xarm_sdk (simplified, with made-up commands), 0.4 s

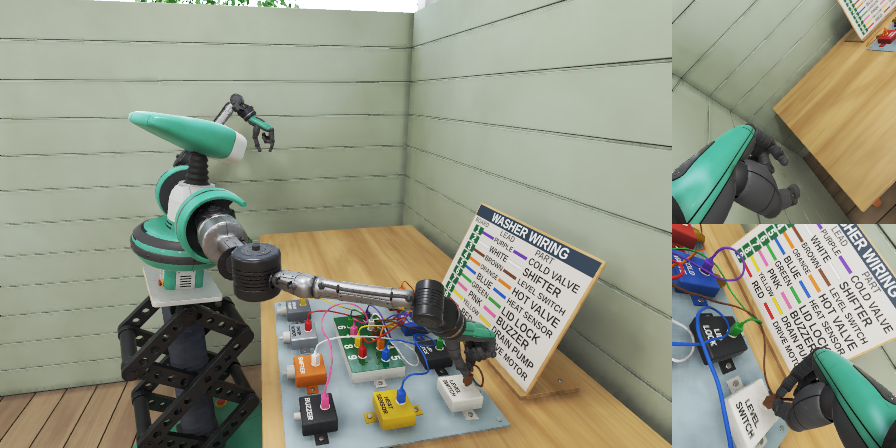R 395 -765 78, 12 -16 -98, 98 18 9, 0, tips 15 38 124, 16 55 125, 6 44 75, -10 40 66, -21 39 60. L 422 388 379, 0 -1 -100, -85 52 0, 16, tips 15 -25 124, 16 -68 125, 7 -43 74, -10 -40 65, -21 -39 60. Base. Camera -155 -1183 594, 48 82 -32, 86 -51 0
right.set_servo_cartesian([394.7, -764.6, 77.6, 174.5, 10.6, 99.6])
right.set_gripper_position(0)
right.move_thumb(14.8, 38.1, 123.7)
right.move_index(16.1, 55.3, 125.3)
right.move_middle(6.2, 43.6, 74.5)
right.move_ring(-10.3, 40.0, 65.8)
right.move_little(-21.3, 39.0, 59.6)
left.set_servo_cartesian([422.0, 387.8, 379.4, -179.8, -0.5, -121.6])
left.set_gripper_position(140)
left.move_thumb(15.2, -25.1, 124.1)
left.move_index(15.5, -68.3, 125.1)
left.move_middle(6.5, -43.4, 73.9)
left.move_ring(-9.5, -40.2, 65.5)
left.move_little(-21.4, -38.9, 59.9)
base.move(0.0, 0.0, 0.0)

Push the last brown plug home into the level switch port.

right.set_servo_cartesian([395.5, -765.9, 76.2, 174.5, 10.6, 99.6])
right.move_thumb(15.9, 48.1, 120.8)
right.move_index(18.1, 45.3, 121.3)
right.move_middle(6.2, 43.8, 69.2)
right.move_ring(-10.3, 40.5, 61.2)
right.move_little(-20.4, 39.1, 56.3)
left.set_servo_cartesian([422.8, 386.0, 379.7, -179.9, -0.5, -121.6])
left.set_gripper_position(137)
left.move_thumb(15.7, -25.9, 124.4)
left.move_index(15.2, -68.8, 125.1)
left.move_ring(-9.5, -40.2, 65.2)
left.move_little(-21.2, -38.9, 60.0)
base.move(0.1, -0.2, 0.0)
